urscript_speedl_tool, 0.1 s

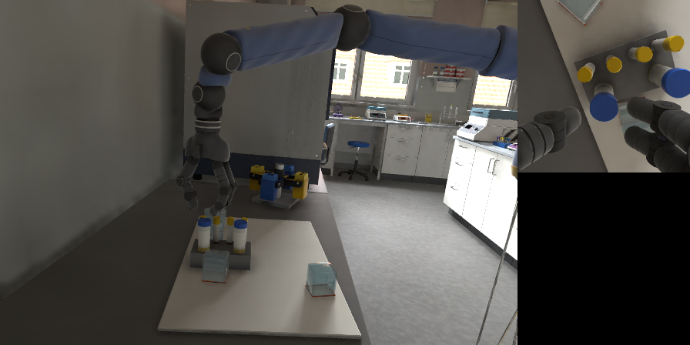R -112 294 854, 0 100 0, 93 0 -36, 42, tips 0 -33 177, 15 31 178, -15 31 178. Base. Camera 463, 2 24 97, 100 -7 0

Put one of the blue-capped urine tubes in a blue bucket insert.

speedl(in_tool([-0.005, -0.006, 0.042, 0.00, 0.00, 0.00]), a=5)
rq_move(184)
set_thumb([0.000, 0.000, 0.000])
set_index([0.000, 0.000, 0.000])
set_middle([0.000, 0.000, 0.000])
set_base([0.000, 0.000, 0.00])
